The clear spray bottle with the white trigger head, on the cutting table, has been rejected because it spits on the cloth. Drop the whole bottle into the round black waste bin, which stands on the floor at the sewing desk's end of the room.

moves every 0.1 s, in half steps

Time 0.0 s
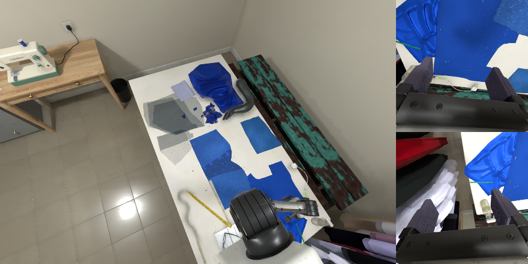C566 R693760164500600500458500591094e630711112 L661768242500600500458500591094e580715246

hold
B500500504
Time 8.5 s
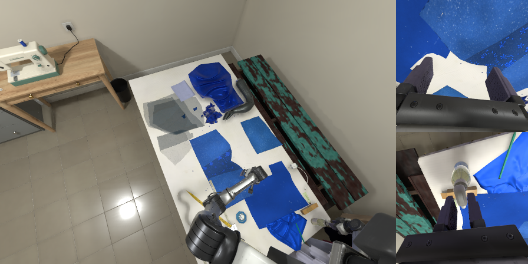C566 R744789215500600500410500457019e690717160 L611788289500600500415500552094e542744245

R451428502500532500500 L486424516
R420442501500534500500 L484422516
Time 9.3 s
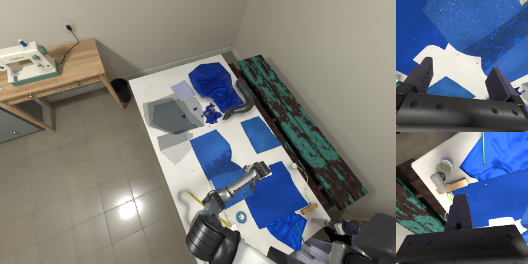C566 R730779215500600500403499477000e688717147 L609774292500600500415500552094e541744248

R525510500500488500540
R534514499500484500540
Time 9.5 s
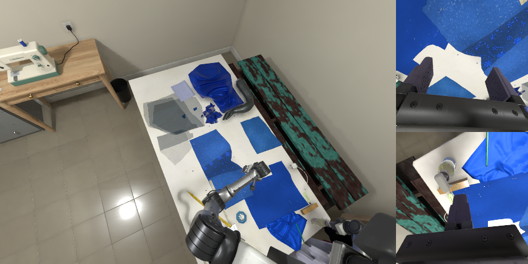C566 R734780215500600500404499472000e689716149 L609774292500600500415500552094e541744248

R536516499500482500540
R539518498501480498540
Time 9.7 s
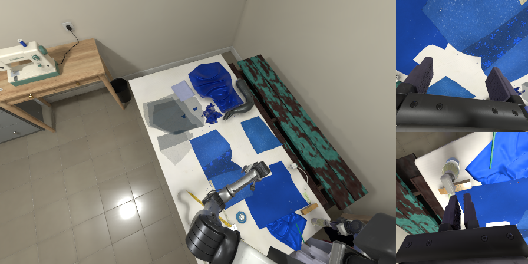C566 R737782215499600500406499466014e690716151 L609774292500600500415500552094e541744248

R539518498501480498540
R534516499500482500539
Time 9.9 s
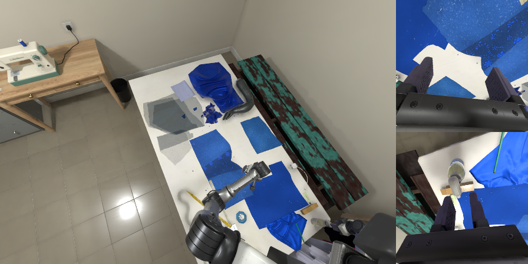C566 R741784215500600500409500459032e691715154 L609774292500600500415500552094e541744248

R528516499500486500522
R516530501
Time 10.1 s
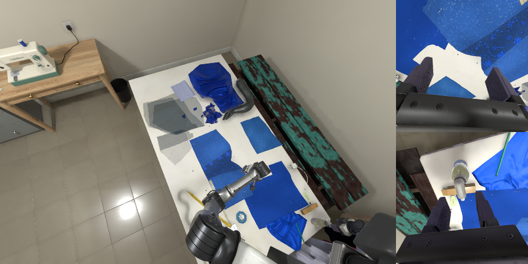C566 R744785215500600500411500455050e691715157 L609774292500600500415500552094e541744248

R504548499
R498556499500500500489
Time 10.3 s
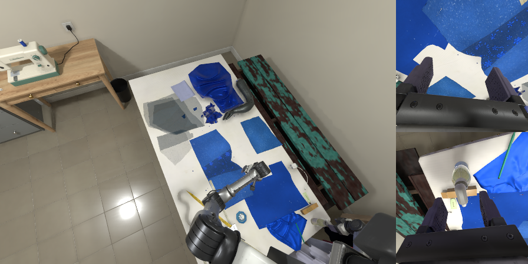C566 R744791214500600500411500455054e690716160 L609774292500600500415500552094e541744248

R500552500
R502540501
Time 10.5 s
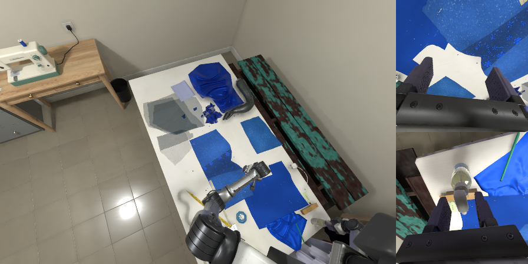C566 R744796215499600500411499455044e689718163 L609774292500600500415500552094e541744248

R500530500
hold
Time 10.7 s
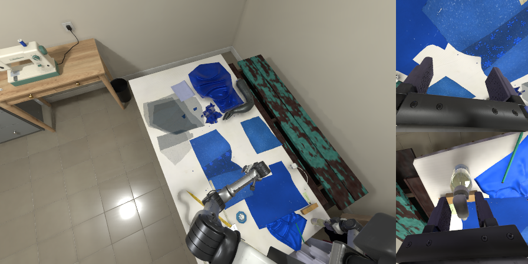C566 R744799215500600500411500455044e688719165 L609774292500600500415500552094e541744248

R500504500
hold
R500500500500500500460
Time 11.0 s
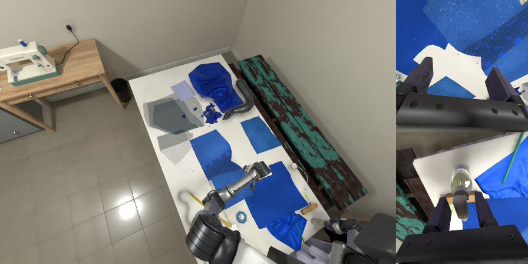C566 R744799215500600500411500455044e688719166 L609774292500600500415500552094e541744248

R500500500500500500460
R500500500500500500460
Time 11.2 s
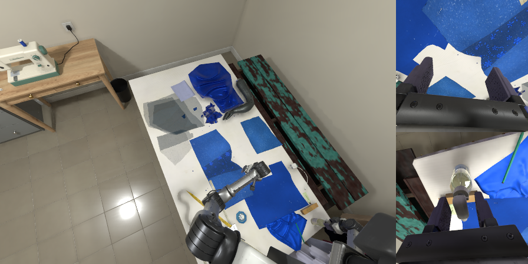C566 R744799215500600500411500455040e688719166 L609774292500600500415500552094e541744248

R500500500500500500460
hold
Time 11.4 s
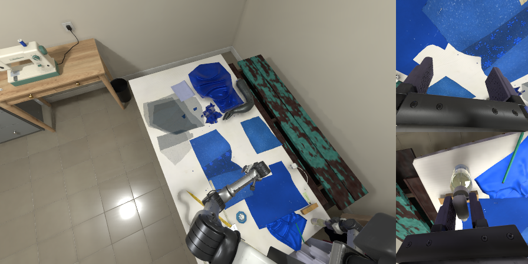C566 R744799215500600500411500455022e688719166 L609774292500600500415500552094e541744248

hold
hold
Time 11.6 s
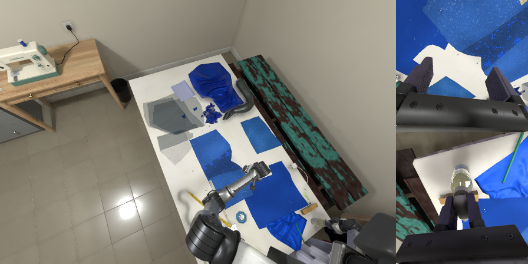C566 R744799215500600500411500455020e688719166 L609774292500600500415500552094e541744248

hold
hold
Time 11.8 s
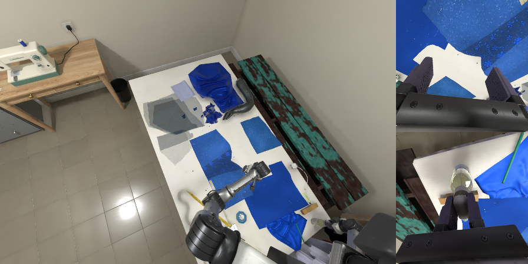C566 R744799215500600500411500455020e688719166 L609774292500600500415500552094e541744248

hold
R500478500 L497486503
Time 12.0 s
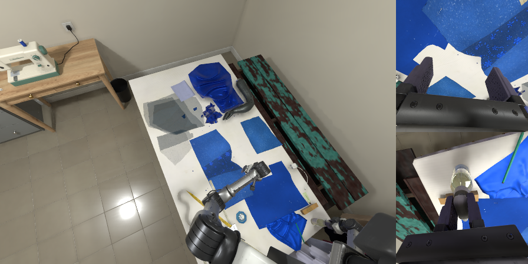C566 R744799215500600500411500455020e688719166 L609774292500600500415500552094e541744248

R498456499500502500500 L494470506
R494432498501512498500 L492454510
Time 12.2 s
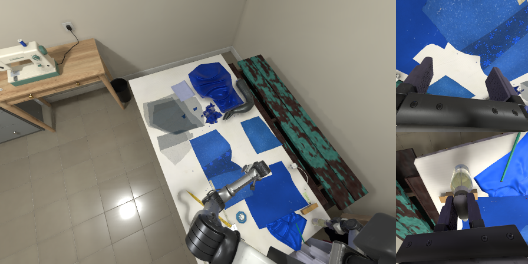C566 R744795215500600500411500455020e689718162 L608771292500600500415500552094e541744249

R479422499500522500500 L490446511
R451426501500530500500 L489440513e487490544
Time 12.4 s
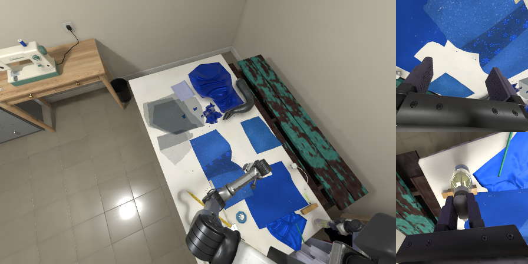C566 R742787214501600500408500462020e690716156 L607766293500600500415500552094e542743250

R423440502499534502500 L491438514e454474601
R400466502501536503500 L487440515e437456631
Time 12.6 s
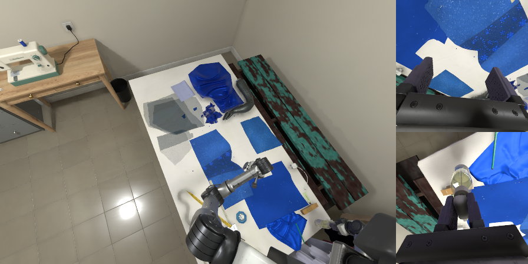C566 R735780214501600499404501473020e689716149 L607760294501600500415500552094e538741259

R391484504502536501500 L482442515e442446624
R387494502500536500500 L486442510e459446602
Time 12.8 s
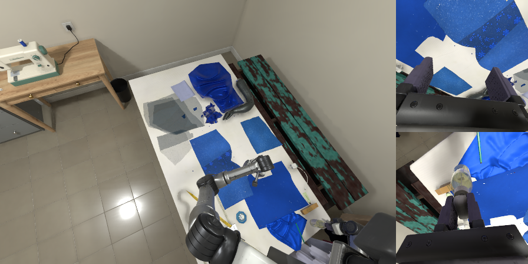C566 R724778215501600500401501485020e686718144 L605753296500600501415499552094e532736272

R388496501499536502500 L488442511e471446587
R387498502501538503500 L489440513e477444577
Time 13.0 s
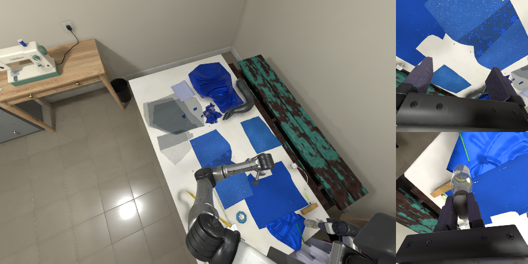C566 R713778215501600500400501498020e683720140 L603747297500600501415500552094e529730281

R387498502502538501500 L489440513e479442569
R387498502500536500500 L490440511e483444562
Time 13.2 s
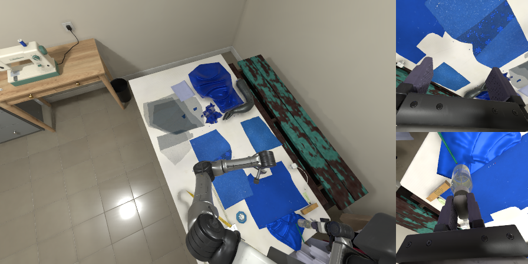C566 R701778215501600500401501512020e678724137 L602741299500600500415500552094e527725288

R388498501499534502500 L489440513e485446556
R390498501499536502500 L487440513e487446551
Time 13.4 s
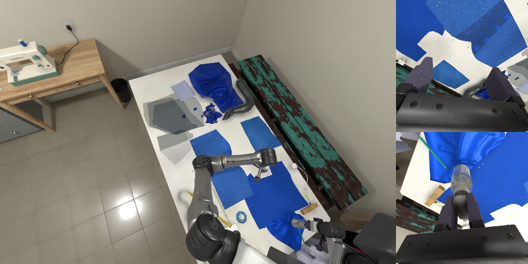C566 R690777216501600500403501524020e672727136 L601735300500600500415500552094e525719294

R390496501500536500500 L487440513e489444547
R389496503500536500500 L489440513e490446543
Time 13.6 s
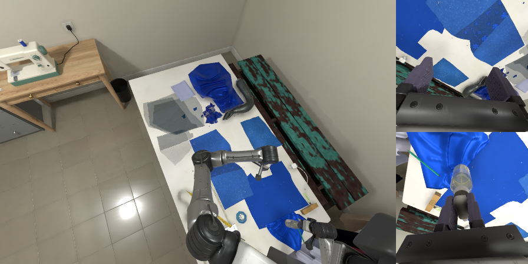C566 R678777216501600500407501537020e666731135 L600729301500600500415500552094e524713299

R390498501499536502500 L489442513e491446539
R390498501499536502500 L490440511e490446537
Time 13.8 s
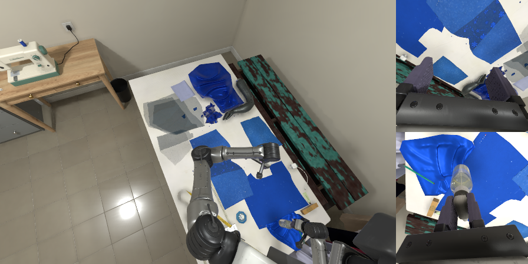C566 R667777216501600500412501548020e659736135 L599723302500600500415500552094e523708303

R390496501500534500500 L488440511e489444534
R390496501500534500500 L487440513e486436535
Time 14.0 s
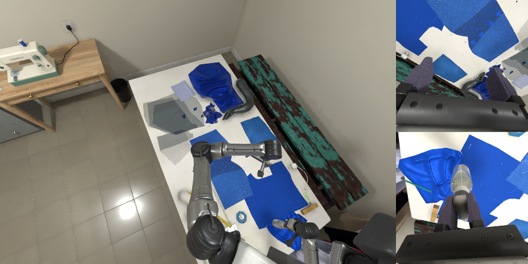C566 R656777216501600500419501559020e650739135 L598716304500600500415500552094e522702307

R388498501502536501500 L489440513e486428535
R387498502502536501500 L489440513e484422535
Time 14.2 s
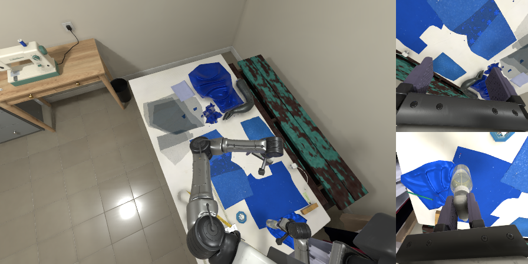C566 R644776217501600500427500569020e641742136 L596710305500600500415500552094e521695311

R392498502499534502500 L490442511e484422530
R408496503499530502500 L490450511e484430524
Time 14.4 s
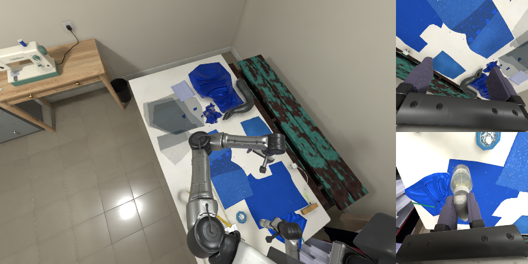C566 R633776217501600500437500577020e631744136 L595704306500600500415500552094e519687314

R428496501500524500500 L493460508e488444517
R458498499500512500500 L496478505e491468509
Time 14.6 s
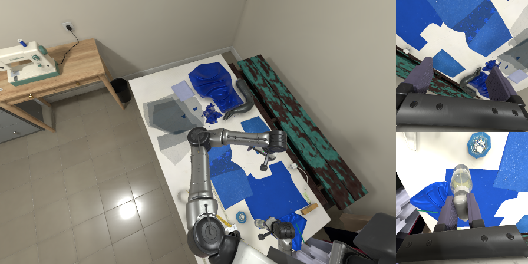C566 R625776217501600500444500583020e624745137 L594700307500600500415500552094e518680316

hold
L500500500
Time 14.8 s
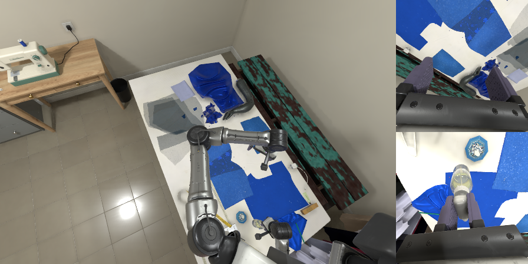C566 R623776217500600500445500584020e623745137 L594699307500600500415500552094e517679316

hold
hold
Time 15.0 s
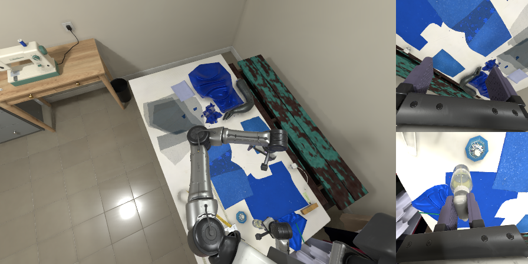C566 R623776217500600500445500584020e623745137 L594699307500600500415500552094e517679316

hold
hold
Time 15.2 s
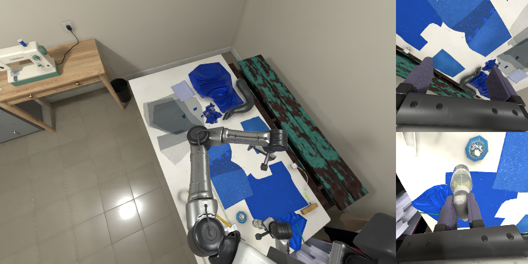C566 R623776217500600500445500584020e623745137 L594699307500600500415500552094e517679316

B502503500
B505508500
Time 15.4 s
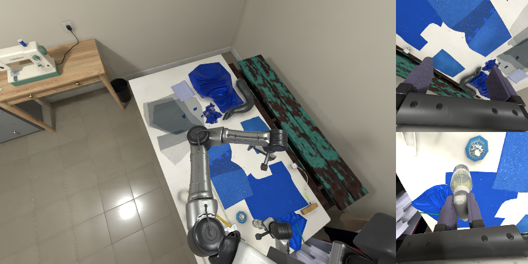C566 R623776217500600500445500584020e622745137 L594699307500600500415500552094e517679317

B510514500
R499498504500502500500 B514520500
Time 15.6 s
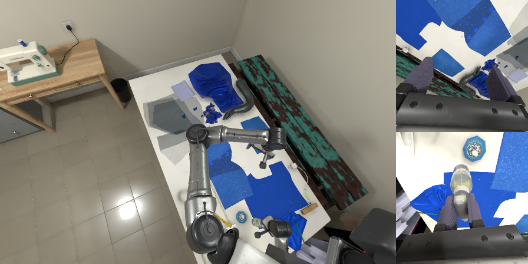C566 R622776220500600500445500584020e621745140 L593699310500600500415500552094e516679319

B517526499
B521531499
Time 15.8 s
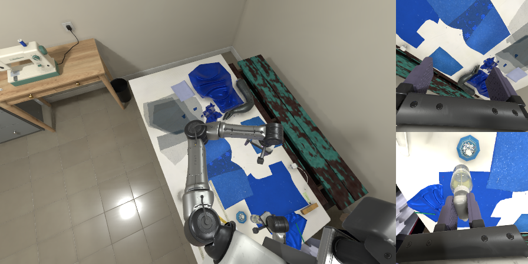C566 R619776226500600500446500584020e618745146 L590699316500600500415500552094e513679325

B525536499
B528541499
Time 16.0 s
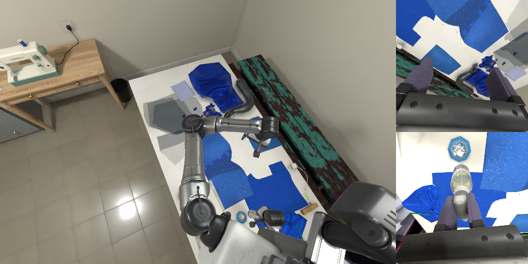C566 R616776233500600500446500584020e615745153 L587699324500600500415500552094e510679333

R497500501 B530546499
B533550499
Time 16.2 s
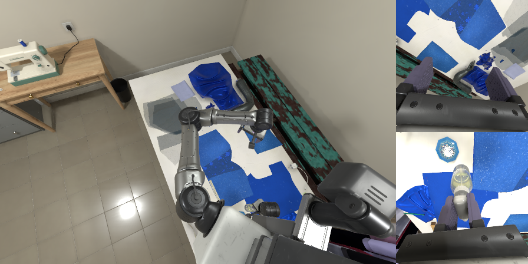C566 R611776243500600500446500584020e610745163 L582699334500600500415500552094e505679343

B536553499
B538556499
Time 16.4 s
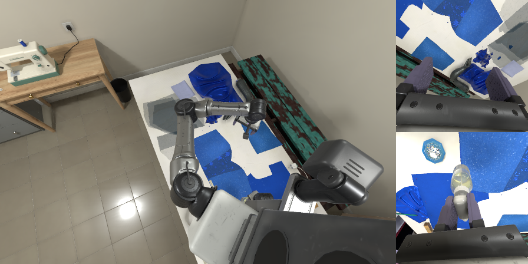C566 R606776255500600500446500584020e605745175 L577699346500600500415500552094e500679355

B539559499
B541561499
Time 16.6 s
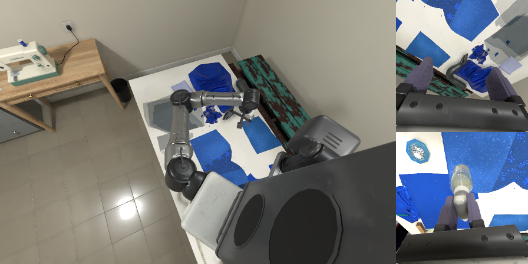C566 R600776268500600500446500584020e598745188 L571699359500600500415500553094e494679368

B542563499
B542564499
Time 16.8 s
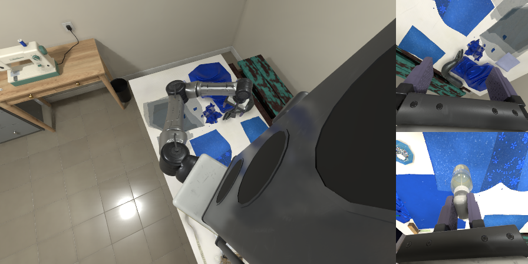C566 R593776283500600500447500584020e592745202 L565699373500600500415500553094e488679383

B542564499
B543563498
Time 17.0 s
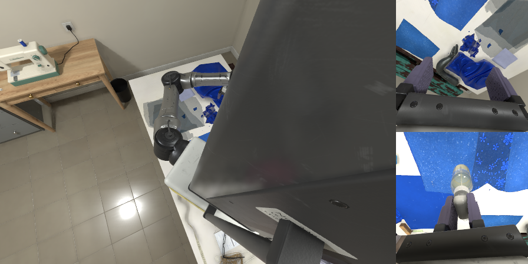C566 R586776297500600500447500585020e585745217 L558699387500600500415500553094e482679397

B542562498
B540562499
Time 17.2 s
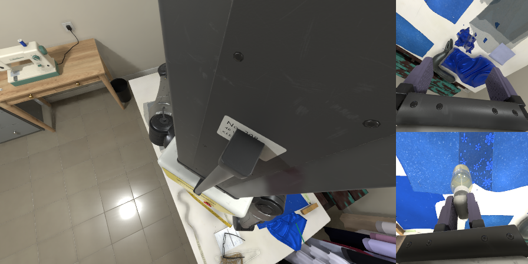C566 R581776311500600500447500585020e579745231 L553699402500600500415500553094e476679412

B539560499
B538557499
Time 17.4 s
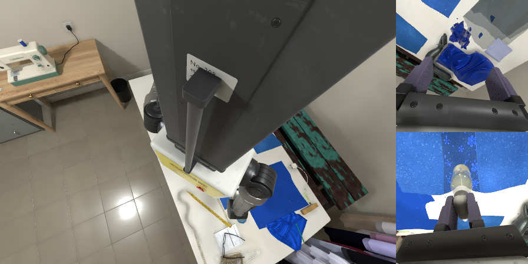C566 R574776324500600500447500585020e572745244 L546699415500600500415500553094e469679425

B535554499
B533550499
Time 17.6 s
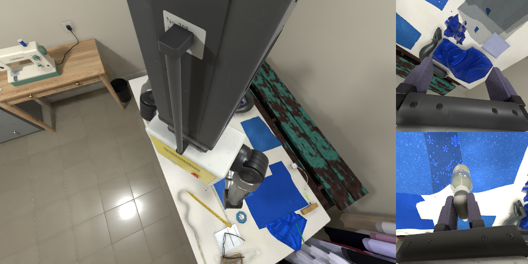C566 R569776337500600500447500585020e567745257 L541699428500600500415500553094e464679438

B531546499
B527542499
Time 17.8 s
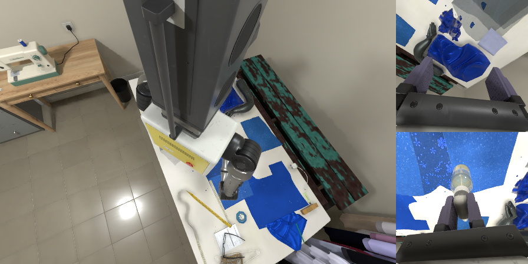C566 R564776348500600500447500585020e562745267 L536699438500600500415500553094e460679448

B524537499
B521532499
